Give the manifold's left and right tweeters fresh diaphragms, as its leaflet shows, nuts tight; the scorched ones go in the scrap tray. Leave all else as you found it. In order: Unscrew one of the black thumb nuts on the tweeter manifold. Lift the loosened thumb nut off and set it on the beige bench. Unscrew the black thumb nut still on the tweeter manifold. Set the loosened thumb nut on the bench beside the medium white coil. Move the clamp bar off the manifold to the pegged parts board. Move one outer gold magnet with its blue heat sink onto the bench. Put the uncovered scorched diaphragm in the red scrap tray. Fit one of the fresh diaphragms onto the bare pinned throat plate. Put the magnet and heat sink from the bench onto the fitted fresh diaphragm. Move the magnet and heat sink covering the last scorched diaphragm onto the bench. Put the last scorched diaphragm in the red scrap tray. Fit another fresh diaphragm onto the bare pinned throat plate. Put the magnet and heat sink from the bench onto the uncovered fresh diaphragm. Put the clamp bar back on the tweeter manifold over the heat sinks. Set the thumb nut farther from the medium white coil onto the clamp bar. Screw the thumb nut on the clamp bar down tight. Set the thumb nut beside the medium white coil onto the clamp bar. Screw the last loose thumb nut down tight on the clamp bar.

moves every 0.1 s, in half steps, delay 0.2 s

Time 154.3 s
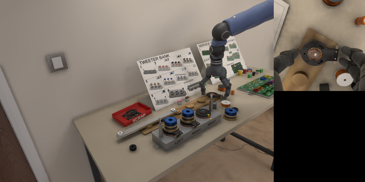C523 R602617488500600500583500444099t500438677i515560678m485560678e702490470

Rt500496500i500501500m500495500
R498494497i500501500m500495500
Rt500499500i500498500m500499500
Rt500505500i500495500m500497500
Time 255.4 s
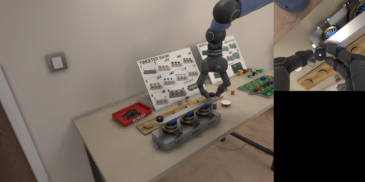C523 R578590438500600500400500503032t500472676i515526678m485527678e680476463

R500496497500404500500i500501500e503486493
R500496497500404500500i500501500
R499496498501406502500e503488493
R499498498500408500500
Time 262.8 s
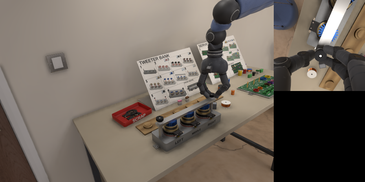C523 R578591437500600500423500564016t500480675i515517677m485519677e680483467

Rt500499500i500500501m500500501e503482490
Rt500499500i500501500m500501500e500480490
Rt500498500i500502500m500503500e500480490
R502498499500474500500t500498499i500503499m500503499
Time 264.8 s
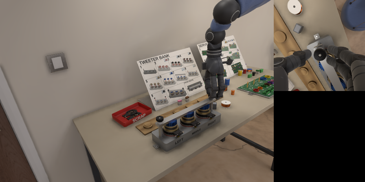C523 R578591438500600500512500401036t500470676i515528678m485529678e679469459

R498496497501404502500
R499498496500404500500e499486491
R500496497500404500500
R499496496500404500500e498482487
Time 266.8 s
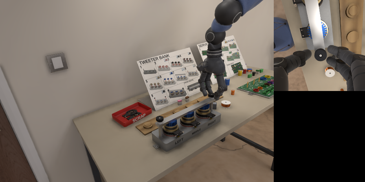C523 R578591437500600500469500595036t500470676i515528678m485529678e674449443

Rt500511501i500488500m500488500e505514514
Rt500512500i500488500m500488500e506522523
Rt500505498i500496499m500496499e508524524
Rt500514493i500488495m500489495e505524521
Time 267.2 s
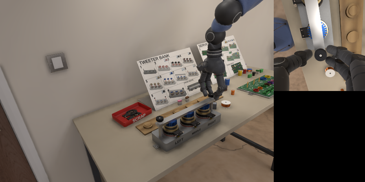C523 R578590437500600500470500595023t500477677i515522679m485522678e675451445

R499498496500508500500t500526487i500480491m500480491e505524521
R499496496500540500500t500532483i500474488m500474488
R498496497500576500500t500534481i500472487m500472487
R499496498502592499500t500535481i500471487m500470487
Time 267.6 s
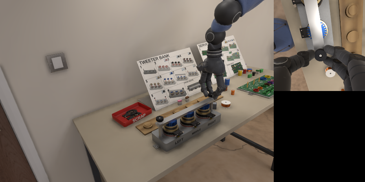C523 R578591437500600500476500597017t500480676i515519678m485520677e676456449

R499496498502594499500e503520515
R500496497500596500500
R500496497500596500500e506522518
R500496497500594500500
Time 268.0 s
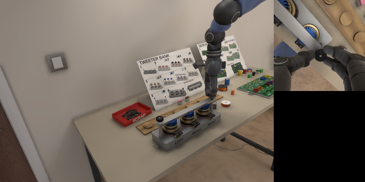C523 R577591437500600500535500594016t500480675i515517677m485520677e676459452

R502496496500594500500e504522516
R502496496500596500500
R502496496500596500500e503522515
R502496496500596500500
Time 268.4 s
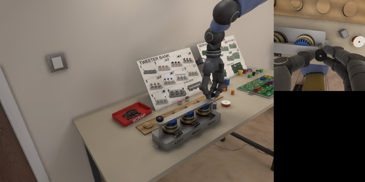C523 R577591438500600500592500539016t500480675i515517677m485519677e678465456

R502496496500596500500
R502496496499594498500e504520512
R501496494499594498500
R501496494502596499500
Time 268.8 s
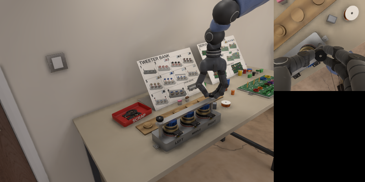C523 R577591438500600500594500467016t500480675i515517677m485519677e679469459

R501496494500596500500e504518512
R501496494500594500500
R501496494500594500500
R501496494500596500500e503520510
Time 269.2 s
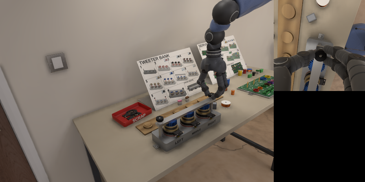C523 R577591438500600500549500413016t500480675i515517677m485519678e680472461

R500496493502596499500
R500496493502596499500
R498496494500596500500e503518510
R498496494500588500500
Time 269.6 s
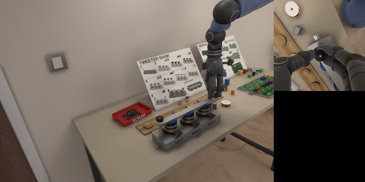C523 R578591438500600500487500401016t500480675i515517677m485519678e680475463

R498496494500556500500
R498496497
hold
hold
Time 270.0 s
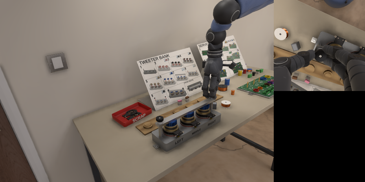C523 R578591438500600500433500426016t500480675i515517677m485520678e680478465

R498496497500540500500e500506503
R498496497500572500500
R498496497502554499500i500474488m500470486
hold
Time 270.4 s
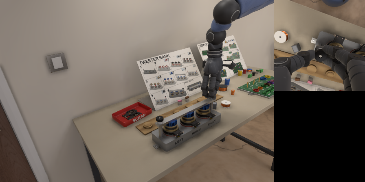C523 R578591438500600500425500434016t500480675i515517677m485520678e680478465

hold
hold
R498496497500542500500e505506504
R498496497500574500500
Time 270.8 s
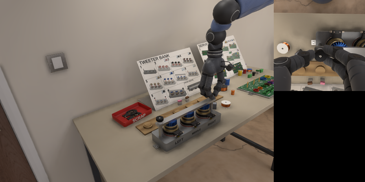C523 R578591438500600500412500453016t500480675i515517677m485520678e680479465

R498496497500554500500
R497496502i500478489m500466484
Ri500481490
hold
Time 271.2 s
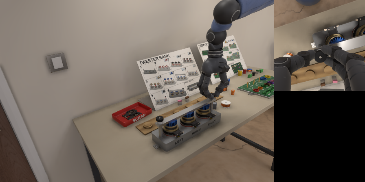C523 R578591437500600500401500486015t500480675i515513676m485522678e680481466

Rt500526487i500485493m500475489
R497496502500502500500t500509497i500495498m500491497e501490494
Rt500499500i500501500m500501500e500480490
Rt500498500i500502500m500502500e500480490
R498494501t500498500i500502500m500503500e503482490
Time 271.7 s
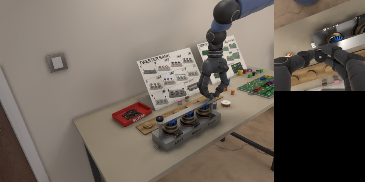C523 R578591437500600500401500487016t500480675i515514677m485522678e680480465

R500482500t500497500i500503500m500504500e506484491
R500464500t500488500i500517500m500511500e507482490
R499438498t500477500i500528500m500518500
R499416496t500473500i500533500m500524500
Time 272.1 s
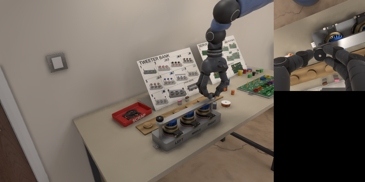C523 R578589437500600500401500487025t500475676i515519678m485526678e681474462

R499408496t500473500i500529500m500527500e517458476
R500412497t500477500i500524500m500525500e513454471
R500432497502500499500e509454469
R499456498i500507500e507456468
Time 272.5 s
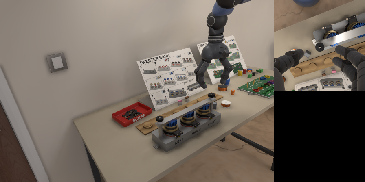C523 R578571437499600500401499487087t500444677i515555678m485553679e685465457

R498478497i500502500e502472479
hold
R500498497
hold
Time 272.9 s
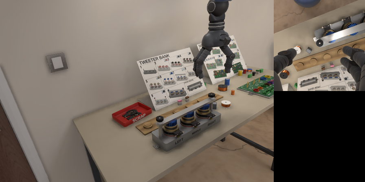C523 R578563437500600500401500487109t500433676i515565678m485565678e686458452

hold
hold
hold
R501498494
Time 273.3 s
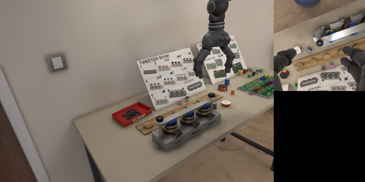C523 R578563438500600500401500487109t500433676i515565678m485565678e686458452

hold
hold
hold
hold
hold
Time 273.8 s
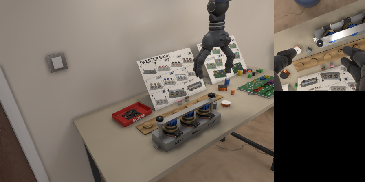C523 R578563437500600500401500487109t500433676i515565678m485565678e686458452

hold
hold
hold
hold
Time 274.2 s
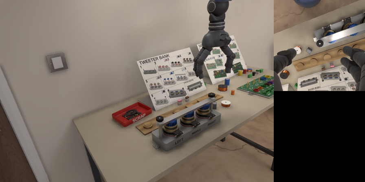C523 R578563437500600500401500487109t500433676i515565678m485565678e686458452

hold
hold
hold
hold
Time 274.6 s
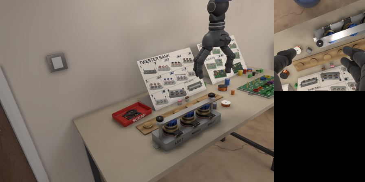C523 R578563437500600500401500487109t500433676i515565678m485565678e686458452

done
